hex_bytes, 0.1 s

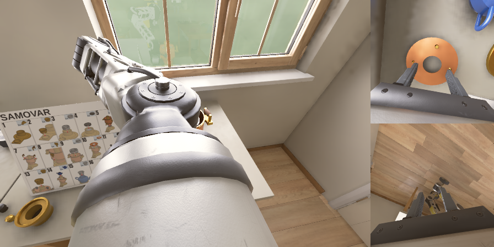R 333 165 -346, 0 100 0, -60 0 -80, 42. L -135 482 590, 0 100 0, 30 0 -96, 70. Base. Head 80 43. Camera 529, 0 69 73, 100 0 0

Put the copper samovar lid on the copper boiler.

8008008008008008009EF8077FC84A8008008005DE800800800800800
